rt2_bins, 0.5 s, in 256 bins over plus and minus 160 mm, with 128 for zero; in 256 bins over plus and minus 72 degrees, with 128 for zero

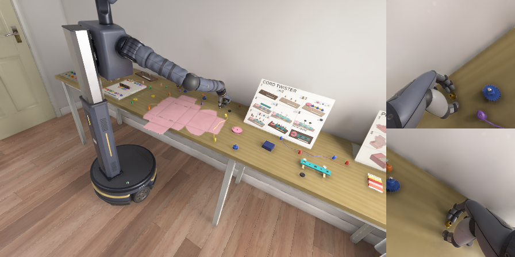R 620 -459 14, 0 0 -100, 100 4 0, 27, tips 15 25 124, 24 69 125, 6 67 124, -10 40 62, -21 39 57. L 605 -10 14, 1 -1 -100, -98 -21 0, 30, tips 15 -25 124, 24 -70 125, 7 -69 125, -10 -40 66, -21 -39 60. Base. Camera -493 -1157 723, 61 53 -59, 69 -72 8

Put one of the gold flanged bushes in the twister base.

0 128 128 140 128 128 128 179 127 124 128 128 130 128 128 130 129 128 129 129 127 128 129 128 128 140 128 128 128 172 128 128 128 128 128 128 128 128 128 128 128 128 128 128 128 128 128 128
